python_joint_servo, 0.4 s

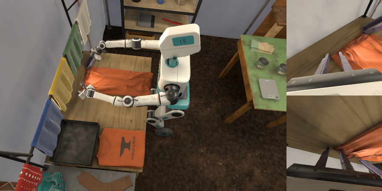R joints 75 10 -61 20 91 -48 -38, 789 -138 819, 55 46 -70, -57 82 9, 41. L joints 76 11 -71 26 -84 45 -31, 785 112 820, 55 -45 -71, -57 -82 8, 40. Torso joints 282. Base. Camera 264 866 2304, -1 -46 -89, -99 -9 6
right.servo_j([1.311, 0.175, -1.065, 0.352, 1.586, -0.845, -0.663])
right.gripper.move(0.041)
left.servo_j([1.327, 0.187, -1.244, 0.445, -1.473, 0.791, -0.540])
left.gripper.move(0.040)
torso.move(0.282)
base.move(0.000, 0.000, 0.000)

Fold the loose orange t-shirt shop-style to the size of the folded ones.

right.servo_j([1.312, 0.171, -1.065, 0.348, 1.586, -0.848, -0.659])
right.gripper.move(0.035)
left.servo_j([1.322, 0.181, -1.244, 0.441, -1.473, 0.784, -0.541])
left.gripper.move(0.035)
